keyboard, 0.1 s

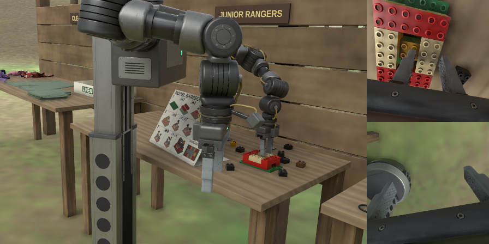R 72 289 730, 0 100 0, -26 0 -96, 110. L 378 486 1529, 0 100 0, 74 0 67, 39. Base. Camera 541, 1 23 97, 100 -3 0

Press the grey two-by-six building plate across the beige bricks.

L> d5 r7 w17 e8 z13
